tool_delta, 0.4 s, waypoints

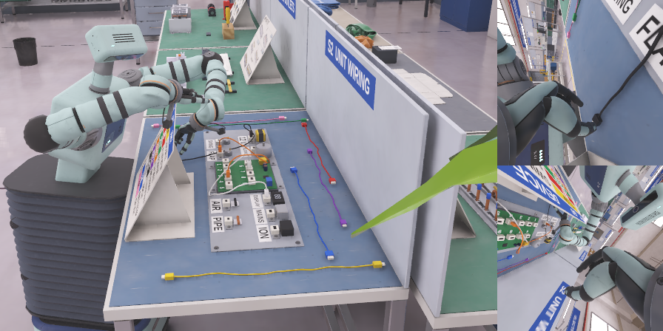R -137 509 1556, 85 31 42, -45 4 89, 20, tips 13 17 104, 13 62 105, 6 37 63. L -261 807 1902, -45 83 -33, 60 1 -80, 23, tips 13 -15 104, 13 -63 105, 6 -36 62. Base. Camera 1660, -1 42 91, 100 2 0

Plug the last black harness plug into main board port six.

R500500500500500500501t499500500i499500500m500500500 L496498514511486515491t500497500i500502500m499500500
